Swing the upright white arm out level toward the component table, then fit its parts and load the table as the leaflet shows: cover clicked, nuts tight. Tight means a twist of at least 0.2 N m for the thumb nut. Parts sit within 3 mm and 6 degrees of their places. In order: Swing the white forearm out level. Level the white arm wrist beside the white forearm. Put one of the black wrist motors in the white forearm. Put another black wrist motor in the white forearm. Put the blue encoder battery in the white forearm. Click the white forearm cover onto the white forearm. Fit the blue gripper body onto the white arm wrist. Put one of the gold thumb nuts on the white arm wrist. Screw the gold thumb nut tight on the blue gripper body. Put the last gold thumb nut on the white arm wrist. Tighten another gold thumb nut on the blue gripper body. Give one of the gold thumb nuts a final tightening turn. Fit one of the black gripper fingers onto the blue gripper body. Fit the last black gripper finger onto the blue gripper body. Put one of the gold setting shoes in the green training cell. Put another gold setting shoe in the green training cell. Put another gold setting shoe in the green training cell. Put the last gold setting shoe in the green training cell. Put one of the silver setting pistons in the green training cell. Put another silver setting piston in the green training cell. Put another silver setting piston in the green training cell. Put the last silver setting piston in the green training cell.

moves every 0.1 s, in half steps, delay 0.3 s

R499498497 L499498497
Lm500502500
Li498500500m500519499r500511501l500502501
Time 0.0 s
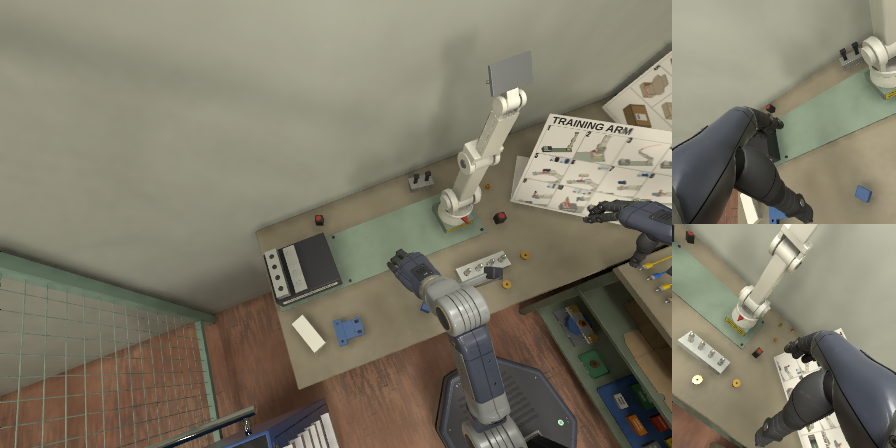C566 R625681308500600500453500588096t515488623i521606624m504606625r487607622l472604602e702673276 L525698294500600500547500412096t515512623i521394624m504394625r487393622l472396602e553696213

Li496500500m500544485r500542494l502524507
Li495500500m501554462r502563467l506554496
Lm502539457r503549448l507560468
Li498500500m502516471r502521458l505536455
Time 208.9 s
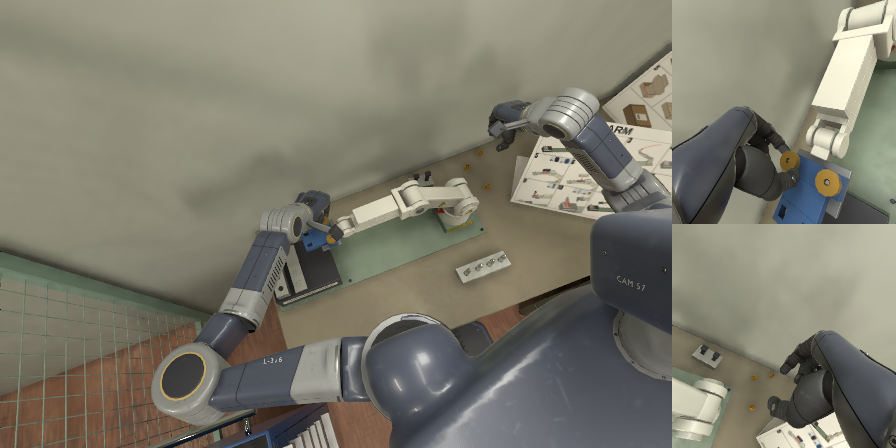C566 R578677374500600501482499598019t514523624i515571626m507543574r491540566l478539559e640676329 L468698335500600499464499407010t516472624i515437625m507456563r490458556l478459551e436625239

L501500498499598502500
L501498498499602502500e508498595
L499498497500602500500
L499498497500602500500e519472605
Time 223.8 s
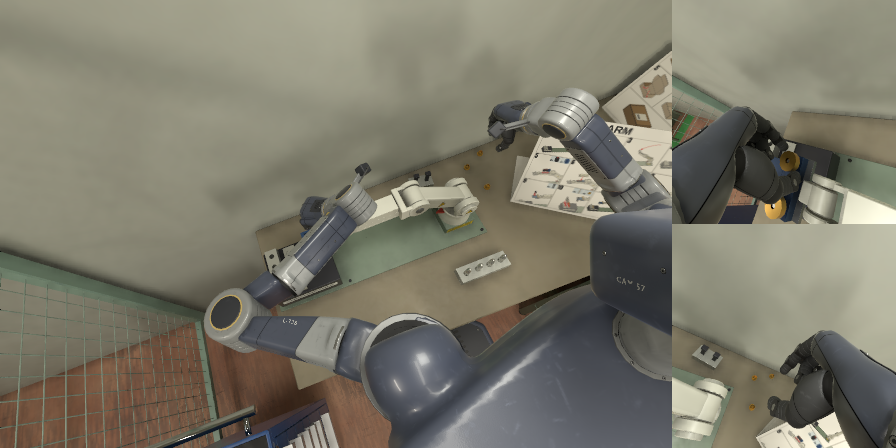C566 R577678374500600501482499598019t514523624i515571626m507543574r491540566l478539559e640676329 L468698335500600500590500457018t516476624i515430626m506457574r490460566l478461560e441645264

L501500498t500494500i500503500
Lt500496499i500505499
Lt501489497i502513496m500500498r500500498l501500498
Lt502482494i504520493m500500497r500500497
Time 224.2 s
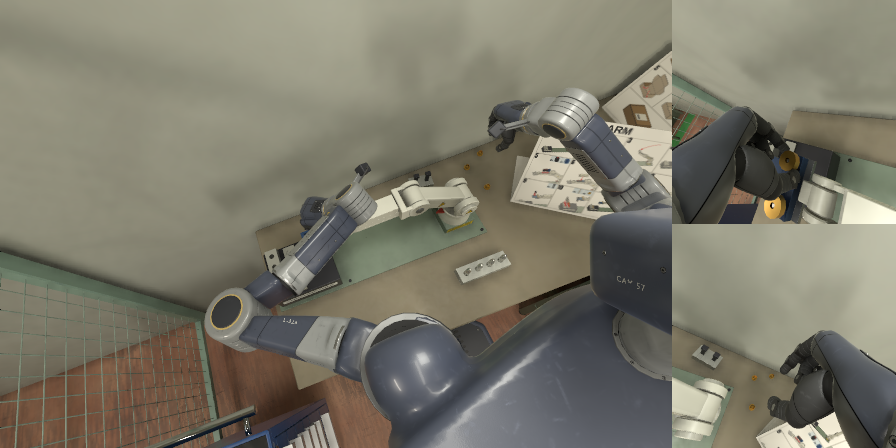C566 R577677374500600501482499598019t514523624i515571626m507543574r491540566l478539559e640676329 L468698335500600500591500458012t515472625i515435626m506456574r490460566l478461560e441645264

Lt502480493i504522492m500500497r500500497l501500497
Lm500500497r500500497
L502498501t502480494m500500497r500500497l501500497
L501498503500508500500m500500497r500500497
L501498503500544500500m500500497r500500497l500500498e485478460
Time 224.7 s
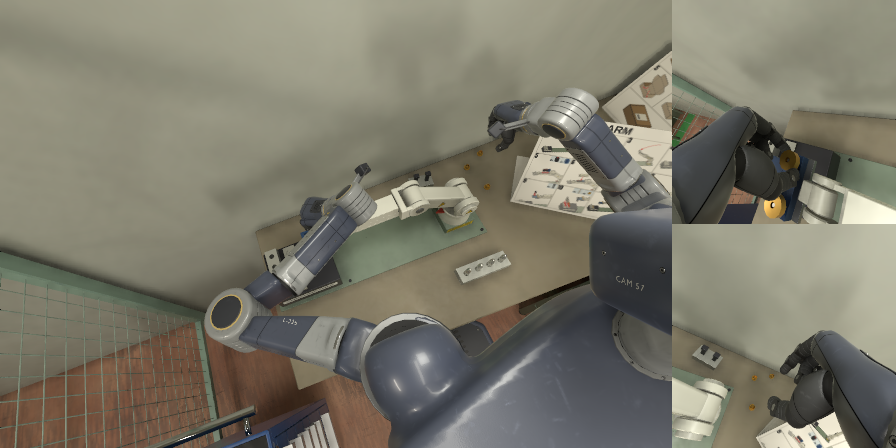C566 R577677374500600501482499598019t514523624i515571626m507543574r491540566l478539559e640676329 L468698335500600500591500458010t515471624i517437626m506456570r490460562l479461557e441645264

L500498500500580500500m500500497r500499497l500500498
L502498496501596498500t504486496i501514495m500500497l500499498e480462402
L502498496501598498500t504488497i501512496m500500497r500499498l500499498
L502500496500592500500t503486496i501515495e493450431
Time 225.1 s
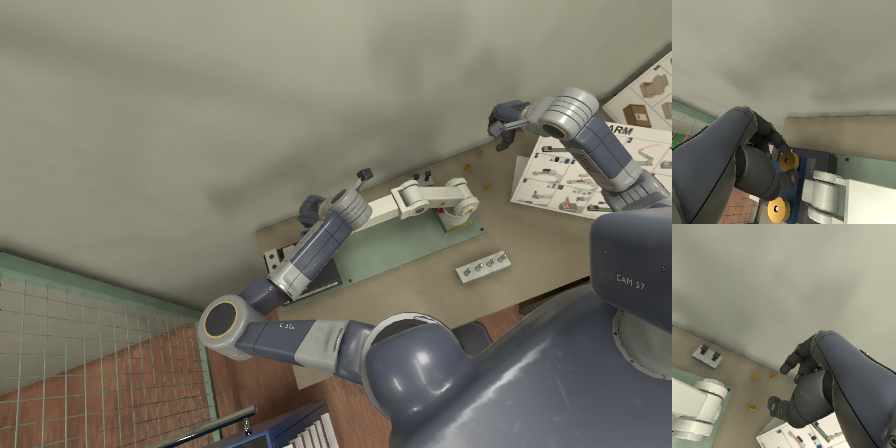C566 R577678374500600501482499598019t514523624i515571626m507543574r491540566l478539559e640676329 L468698335500600499573500432010t514472624i516437625m506456567r490460559l479461554e438642255

L503500497501582498500t501484496i502517495m500499498r499499499l500499499e495432461
Re499502502 L503498497501572498500t501481494i504520493e498426484
L503498499501564498500t501480494i504521493r500499499l500499499
L500498500501560498500r500498499
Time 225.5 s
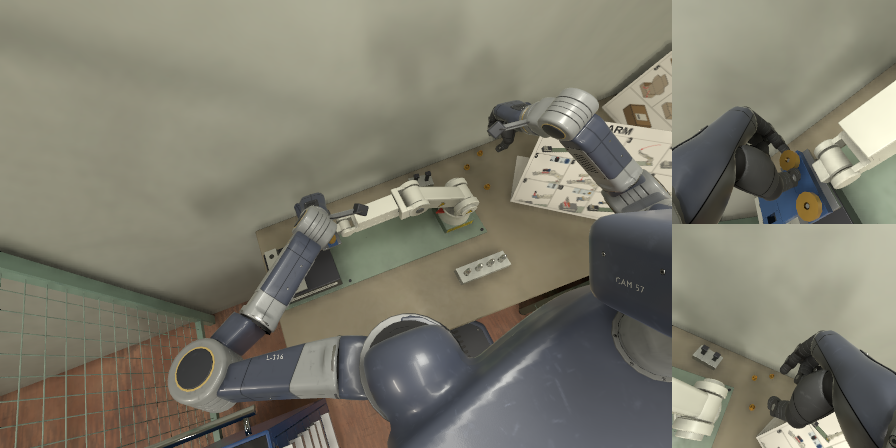C566 R577677374500600501482499598019t514523624i515571626m507543574r491540566l478539559e640676329 L468699335500600499514499401011t516472624i515437625m506456563r490459557l479460552e436630241

L500498500502558501500e500534496
L503498499502564501500e503592493
L503498497501572498500t501481494i501518493e509612509
L502498496501580498500t500489497i500511497l500499500
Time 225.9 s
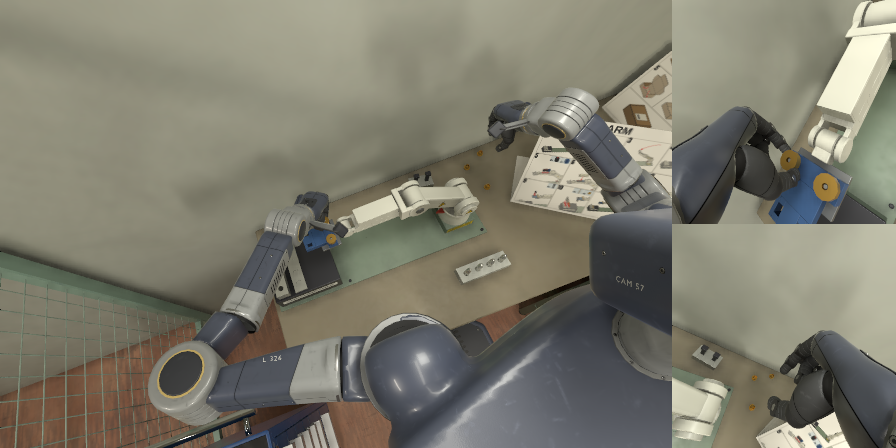C566 R577677374500600501482499598019t514523624i515571626m507543574r491540566l478539559e640676329 L468698335500600499474499404011t516472624i517437626m506455563r490457556l478459551e436623240

L501500498500592500500t500491498i501509498
L501500498499600502500i502510497
L501498498499602502500t499490498i502514496e508496595
L501498498499600502500t500489497i502515495
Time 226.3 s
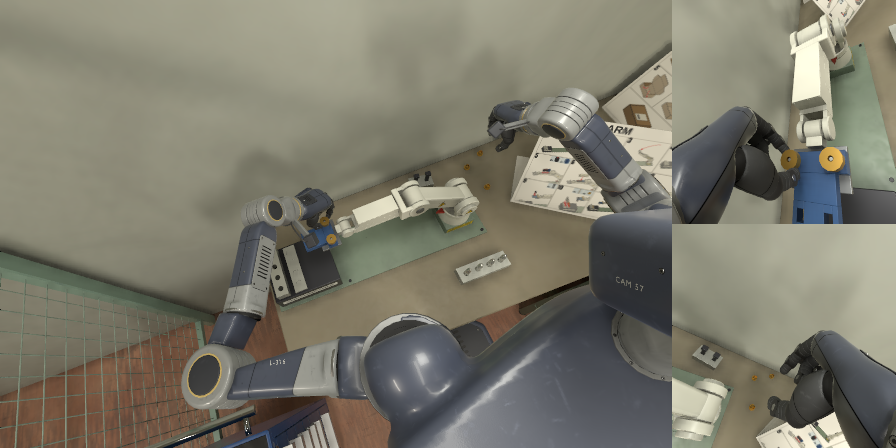C566 R577677374500600501482499598019t514523624i515571626m507543574r491540566l478539559e640676329 L468698335501600500427500432011t516471624i515436626m506455563r490457556l478458551e438641241

L499500497500600500500t500492498i502512497e519472605
L499498497500588500500t499494499i501508498
L496498498501552503500t500499500i500502500
Lt500501500i500499500
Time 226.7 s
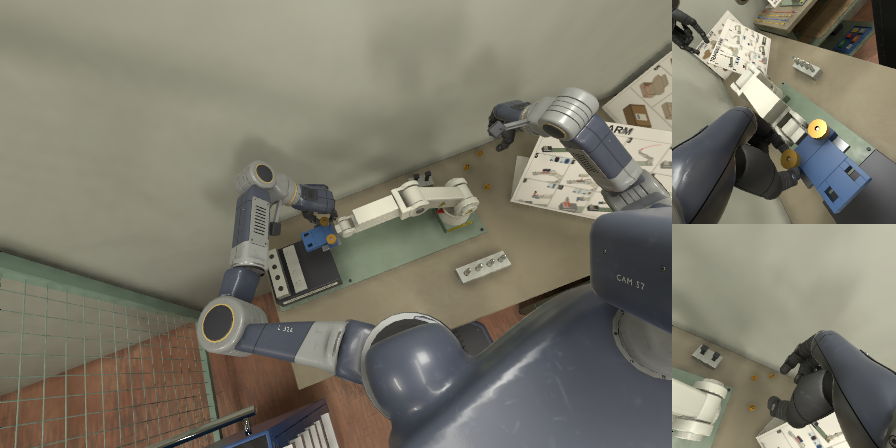C566 R577678374500600501482499598019t514523624i515571626m507543574r491540566l478539559e640676329 L468698335501600500401501510010t516471624i515436626m506455563r490457556l478458551e440641266

Lt500503500i500498500
Lt500504500i500498499
Lt500506500i500495499m500500501r500501501l500501501
Lt499504500m500501505r500502503l501502503
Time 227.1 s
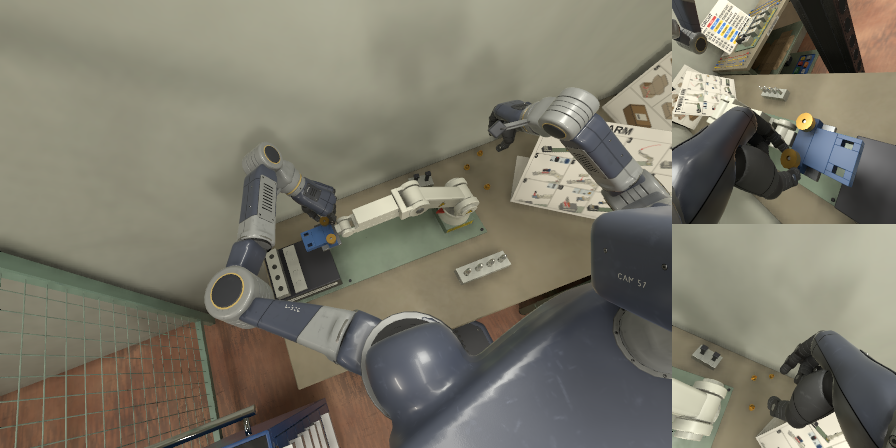C566 R578677374500600501482499598019t514523624i515571626m507543574r491540566l478539559e640676329 L468698335500600500406500533013t516472624i515432626m506455563r490457556l478458551e442639272

Lt499502500m500501506r500503505l501502506
L503498497500488500500i501500500m500500506r500501506l500501503e496496494
L503498497500448500500m500500506r500501504l500500502
L502500496500412500500i500502500m500500502l500500502e477512418
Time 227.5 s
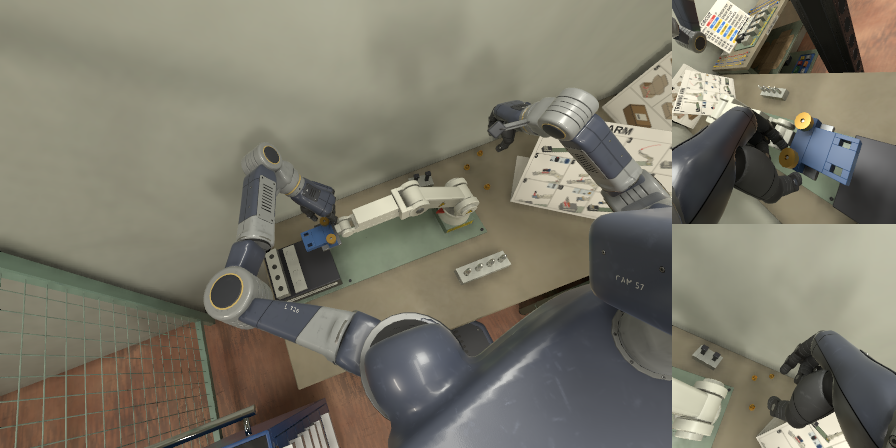C566 R577677374500600501482499598019t514523624i515571626m507543574r491540566l478539559e640676329 L468698335500600500405500533020t516477625i515428625m506456567r490459559l478460554e442639272

L500498496500398500500m500500502r500500502
L500498496500396500500m500500502r500500502e486506404
L503498499503396499500r500500502l500500502
L503498499503400499500m500500502r500500502e494482419
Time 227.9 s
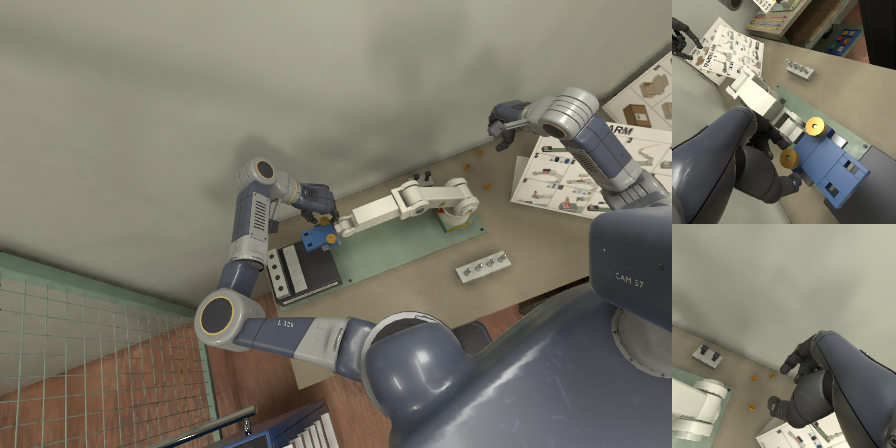C566 R577677374500600501482499598019t514523624i515571626m507543574r491540566l478539559e640676329 L468698335499600499401499488020t515478625i515429626m506456571r490460563l478460557e439640263

L504498500503414499500l501500501e495460443
L503498499502426501500l501501501e494438469
L503498499500432500500
L503498499500436500500e498428505
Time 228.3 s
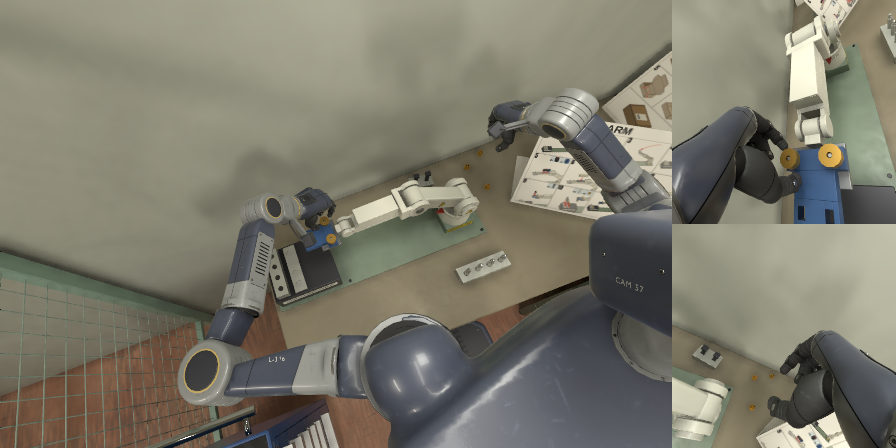C566 R577677374500600501482499598019t514523624i515571626m507543574r491540566l478539559e640676329 L468698335500600499441499419020t515478625i515429626m506457574r490460566l478460559e437636240

L503498497500442500500
L503500497501444498500
L503500497501438498500
L503500499500428500500
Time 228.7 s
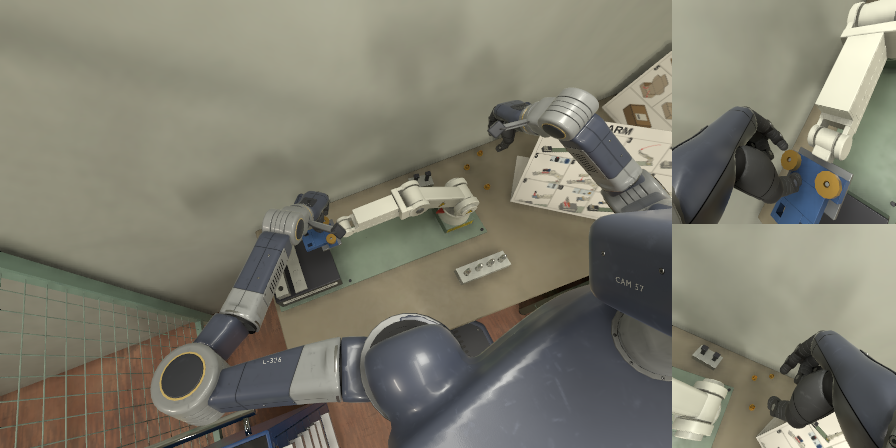C566 R577677374500600501482499598019t514523624i515571626m507543574r491540566l478539559e640676329 L468698335500600499485499401020t515478625i515429626m506457574r490460566l479461560e436622240

L500498500501420503500e498550539
L499498502501410503500
L499498502499402502500e510546592
L502498501500396500500
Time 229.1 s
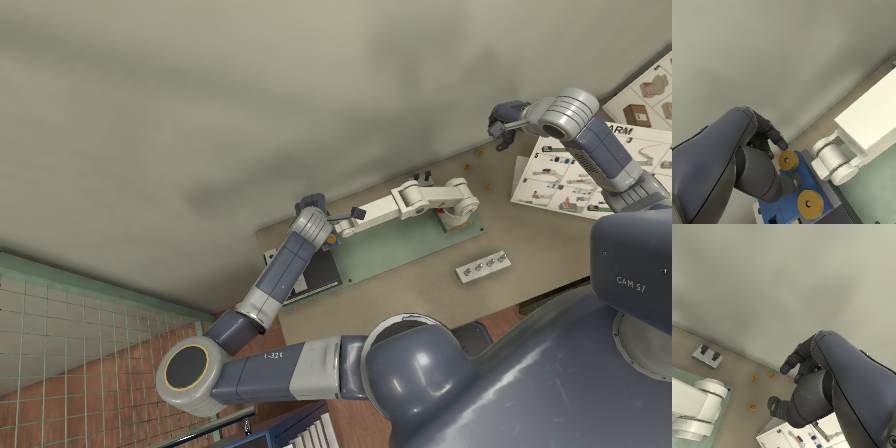C566 R577677374500600501482499598019t514523624i515571626m507543574r491540566l478539559e640676329 L468699335501600499536499407020t515478625i515429626m506457574r490460566l479461560e436629244

L501498498499400502500e528544604
L502500495497434501500
L502500495497474501500
hold
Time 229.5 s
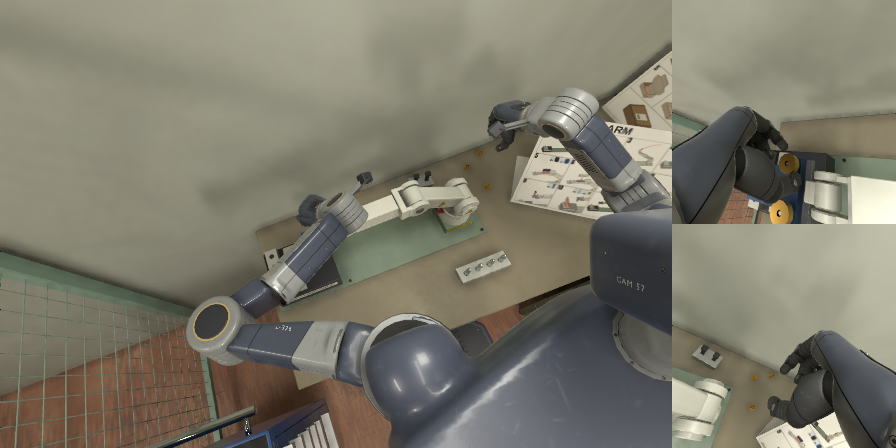C566 R577678374500600501482499598019t514523624i515571626m507543574r491540566l478539559e640676329 L468698335501600501585500447020t515478625i515429626m506457574r490460566l479461560e438637259

hold
hold
hold
L502490501
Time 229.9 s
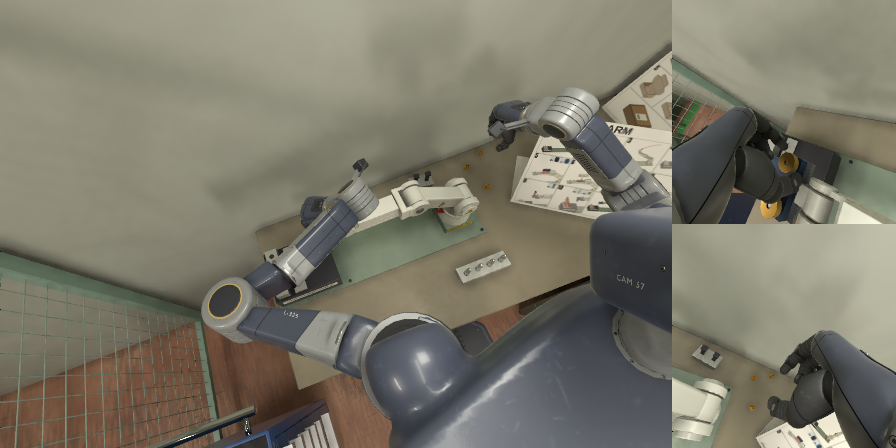C566 R577677374500600501482499598019t514523624i515571626m507543574r491540566l478539559e640676329 L468698335500600500594500466020t515478625i515429626m506457574r490460566l479461560e441641267

L501480498
L502476496e498484504
L502476496
hold
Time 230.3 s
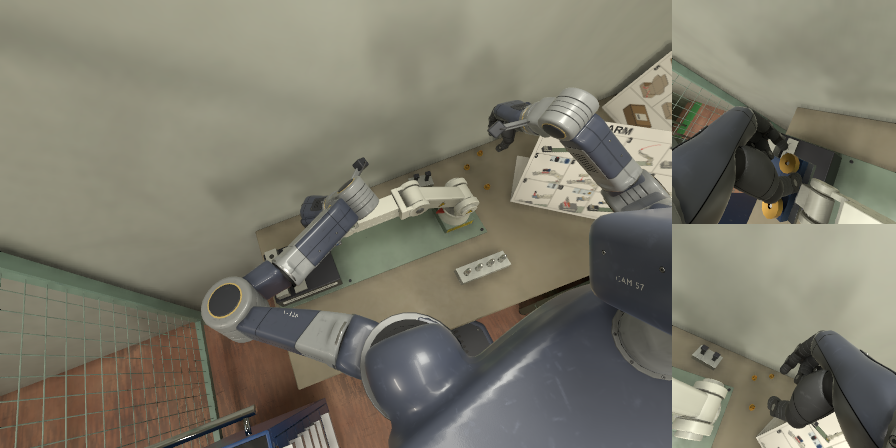C566 R577678374500600501482499598019t514523624i515571626m507543574r491540566l478539559e640676329 L468696335500600500594500465020t515478625i515429626m506457574r490460566l479461560e441640268

L501494498
hold
hold
hold
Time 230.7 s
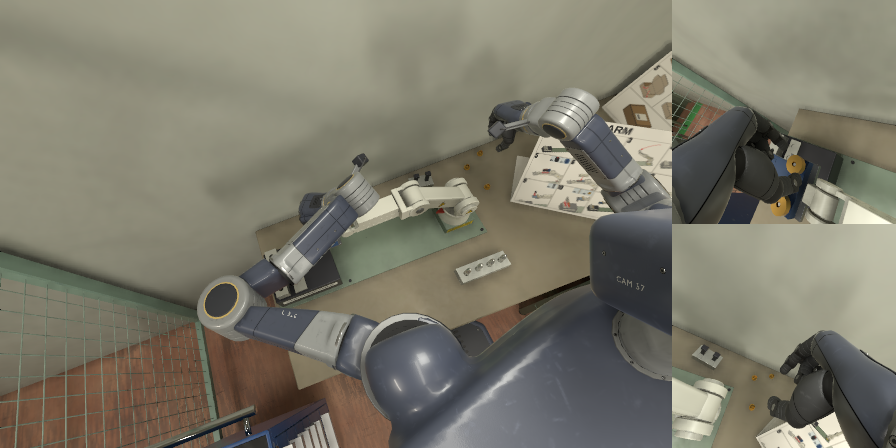C566 R577677374500600501482499598019t514523624i515571626m507543574r491540566l478539559e640676329 L468693335500600500594500465020t515478625i515429626m506457574r490460566l479461560e440638268

hold
hold
L499498497
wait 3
Lt500501500i500498500m500500501
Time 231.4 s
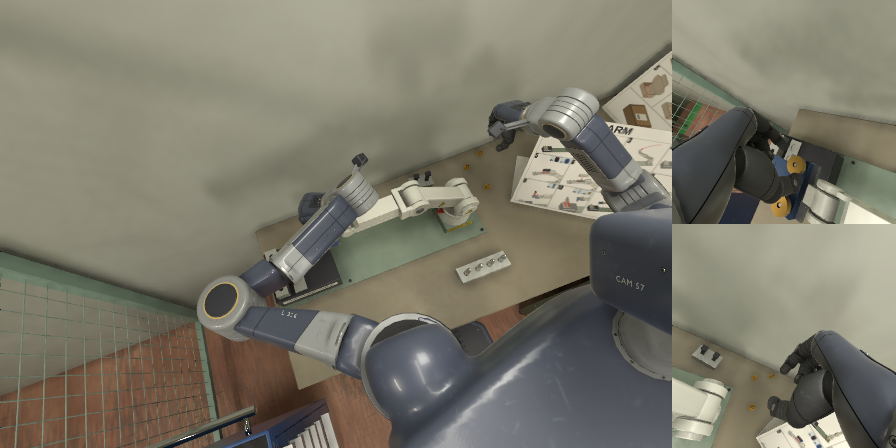C566 R577677374500600501482499598019t514523624i515571626m507543574r491540566l478539559e640676329 L468693335500600500594500465020t515478625i515429626m506457574r490460566l479461560e440638268

Lt499508502i501490502m499499512
Lt499520502i503478502m498487534
Lt500528499i506473499m497459546
Lt501525496i506478496m499446535
Li506488497m502453515
Lt500507498m503474502
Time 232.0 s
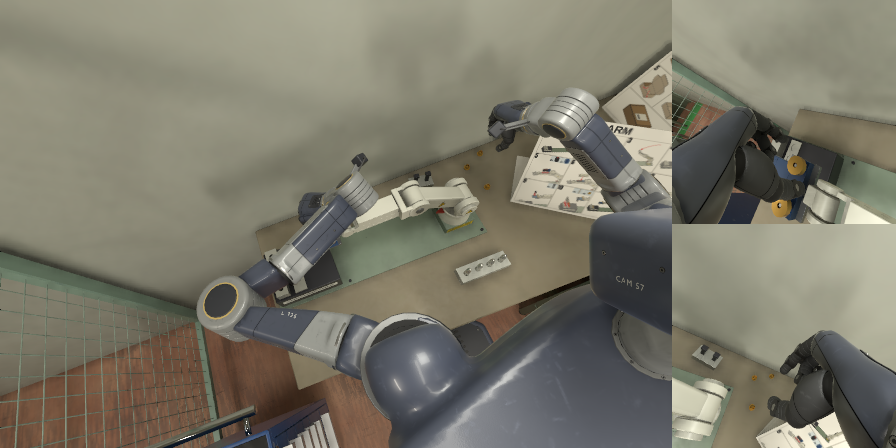C566 R577677374500600501482499598019t514523624i515571626m507543574r491540566l478539559e640676329 L468693335500600500594500465058t515497626i518406627m504442611r490460566l479461560e440638268

hold
hold
Lt500490502i500504501m500503500
Lt500483502i500512501m500512500
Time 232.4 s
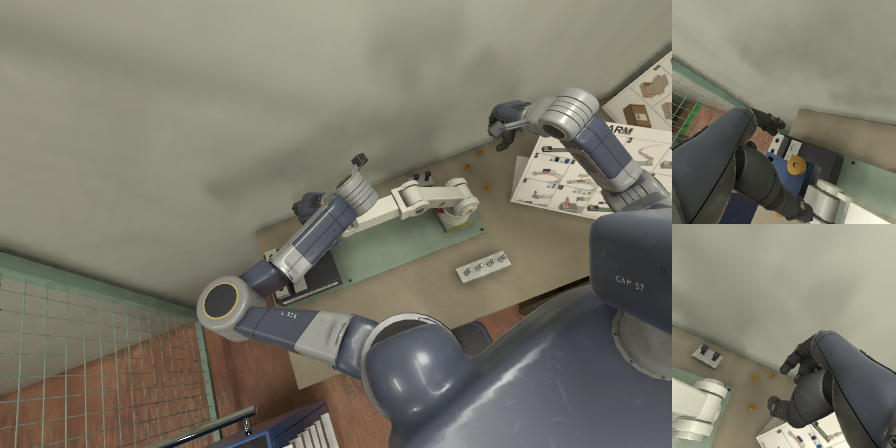C566 R577677374500600501482499598019t514523624i515571626m507543574r491540566l478539559e640676329 L468693335500600500594500465096t515512623i524395624m506394626r490460566l479461560e440638268

Lt500485501i500513501
Lt500489500i500511500m500511500
Lt500490500i500510500m500511500
Lt500487500i500510500m500512500
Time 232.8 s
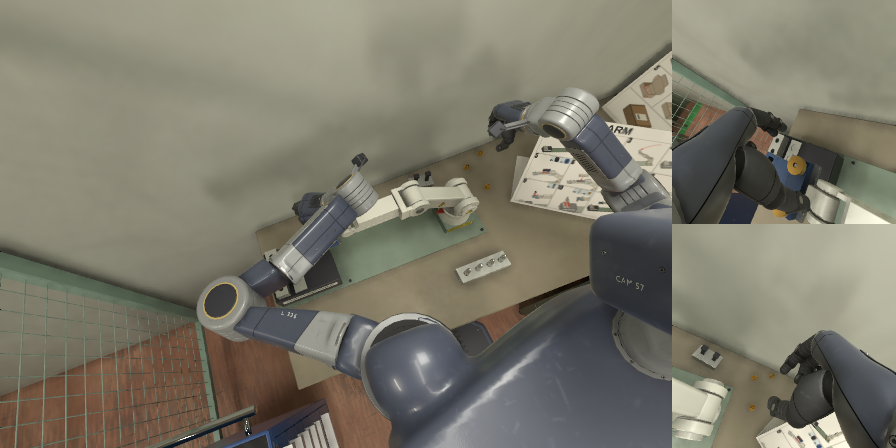C566 R577677374500600501482499598019t514523624i515571626m507543574r491540566l478539559e640676329 L468693335500600500594500465077t515497625i524406626m506404626r490460566l479461560e440638268

Lt500488500i500510500m500512500
Lt500490500i500511500m500512500
Lt500502500i500501500m500502500
Lt500495499i500503499m500504499r500500499l500500499
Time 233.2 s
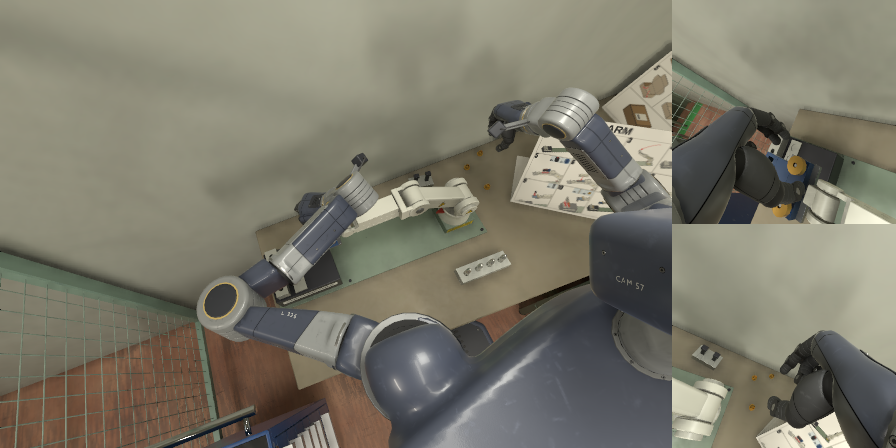C566 R577677374500600501482499598019t514523624i515571626m507543574r491540566l478539559e640676329 L468693335500600500594500465050t515483625i524419626m506418626r490460566l479461560e440638268

Lt500498500i500505500m500505500r499500500l501500500
Lt500496499i500504499m500503499r500500499l500500499
Lt501489498i499507499m500506498r500500498l500500498
Lt500498500i500502500m500502500r501500500l500500501
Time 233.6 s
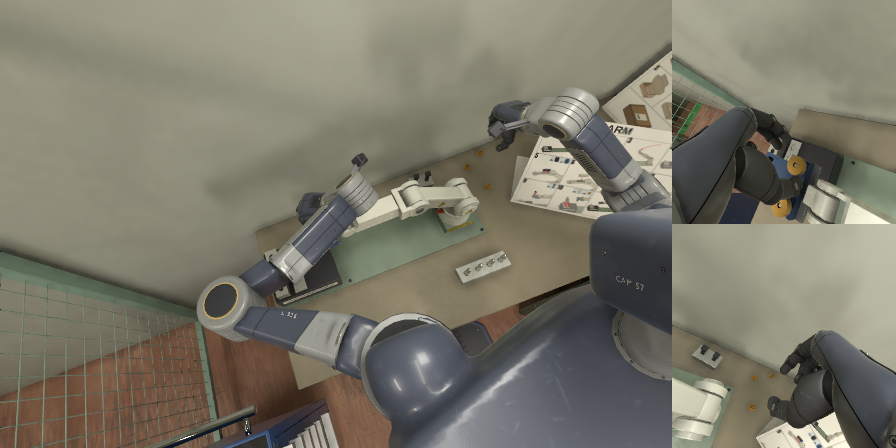C566 R577677374500600501482499598019t514523624i515571626m507543574r491540566l478539559e640676329 L468693335500600500594500465038t515478624i524425625m506426625r490460566l479461559e440638268

Lt500493499i500504500m500504500r500500499l500500499
Lt499505501i500499501m500499501r500500501l500500501
L502500496500498500500
L502502496500492500500
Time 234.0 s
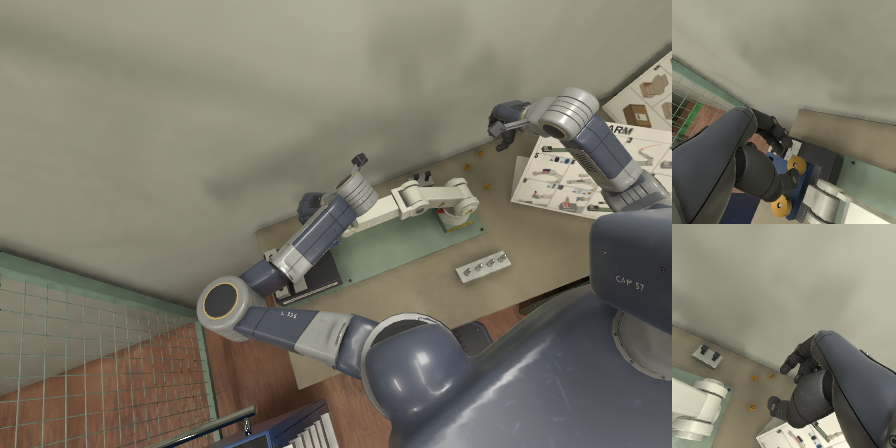C566 R577677374500600501482499598019t514523624i515571626m507543574r491540566l478539559e640676329 L468693335500600500594500465028t515473624i524430625m506430625r490460565l479461559e440638268

L503506497500486500500r500500501
L503512497500478500500
L503516497500472500500e511502529
L503518497500478500500e508490526
L501516498500490500500e504488515
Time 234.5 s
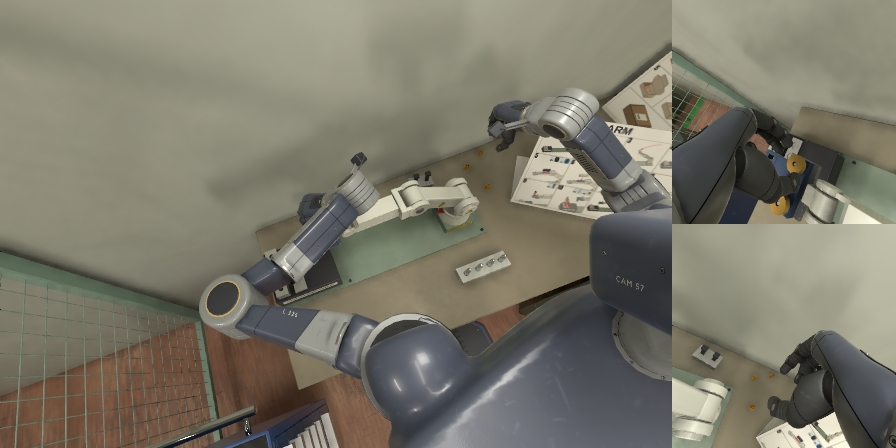C566 R577677374500600501482499598019t514523624i515571626m507543574r491540566l478539559e640676329 L468694335500600500596500471033t515477624i523429626m506429625r490460566l478461559e441639269

L502510496500496500500
hold
hold
hold
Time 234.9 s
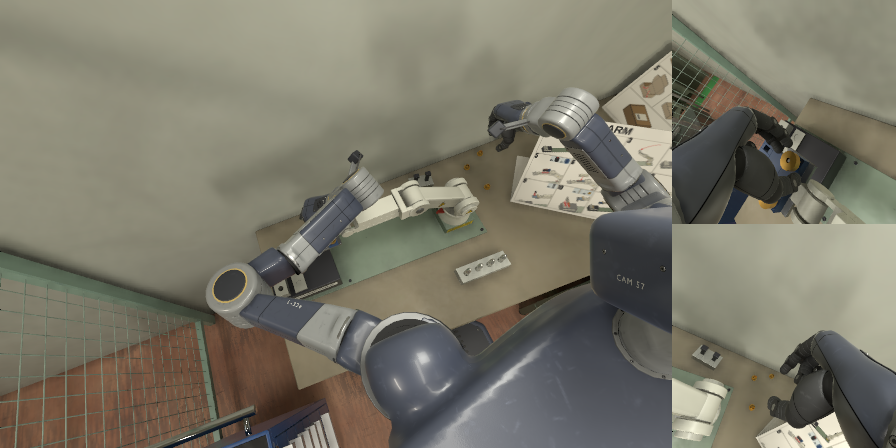C566 R578678374500600501482499598019t514523624i515571626m507543574r491540566l478539559e640676329 L468698335500600500599500486033t515477624i523429626m506429625r490460566l478461559e443639274

L498498499
Lt500495500i500505500m500504500
Li500506500m500511500
Lt500495500i500507500m500507500
Lt501500500i500506500m500505500
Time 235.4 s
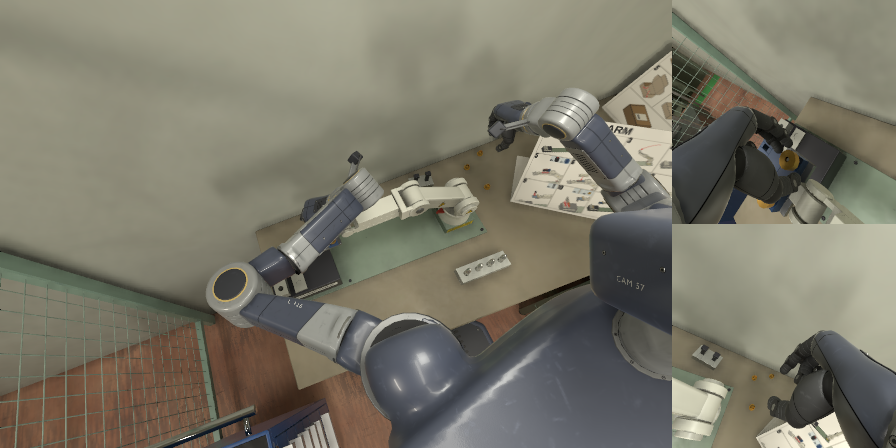C566 R577677374500600501482499598019t514523624i515571626m507543574r491540566l478539559e640676329 L468698335500600500599500486033t515477624i523430626m506429625r490460566l478461559e443639274

L501500498t501491498i500505499m500503499r500500499
Lt502476492i499510496m499510495r500500497l501500498
Lt504464485i497516493m499516492
Lr500500497l501499497
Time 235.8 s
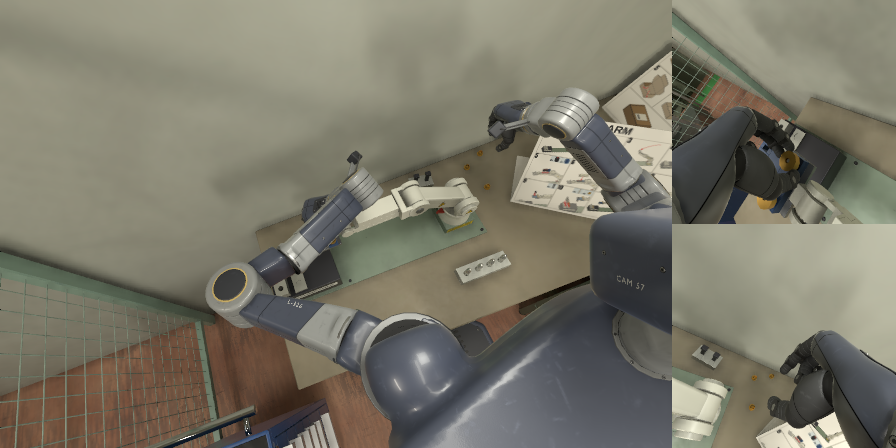C566 R577677374500600501482499598019t514523624i515571626m507543574r491540566l478539559e640676329 L468698335500600500599500486022t515474625i524437626m506437626r490460566l478461559e443639274

Lt503469488r500500497
L498498499r500500497l500500498
L497498501502504501500m499514494r500500497l500500498
L499498502502526501500t502471488i499514495m500513494r500500497l500500498
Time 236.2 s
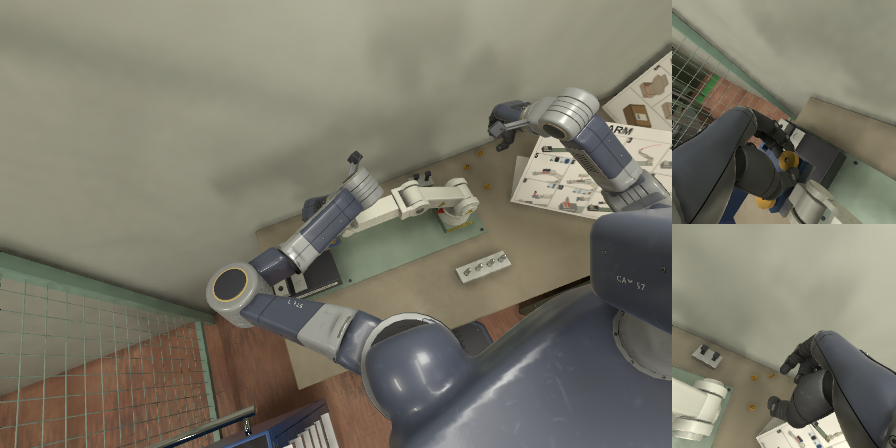C566 R578677374500600501482499598019t514523624i515571626m507543574r491540566l478539559e640676329 L468698335500600500599500486017t515470624i523438625m506438624r490460563l479460557e443639274

L498498499500548500500t502472489i499513495m500512495l500499498
L499498497500556500500r500499498l500499498e480474452
L499498497500558500500t502471488l500499498
L499498497500560500500t502469487i497515495m499514494r500499498e485472445
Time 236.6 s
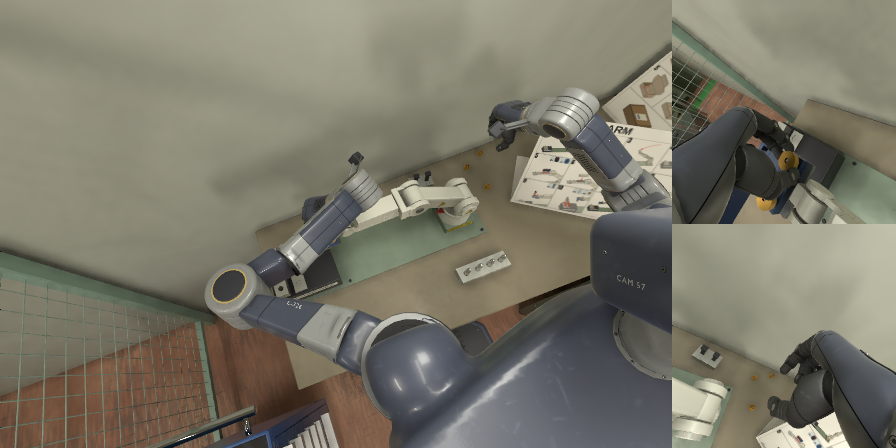C566 R578678374500600501482499598019t514523624i515571626m507543574r491540566l478539559e640676329 L468698335500600500596500473017t515471624i524438625m506439625r490460559l479460554e441637269

L499498497502560501500t503467486i497516494m499515493r499499499l500499499
L499498497502558501500r499499499l500499499
L499498497500554500500t502469487m500514493r499498499e491476446
L499498497501534498500
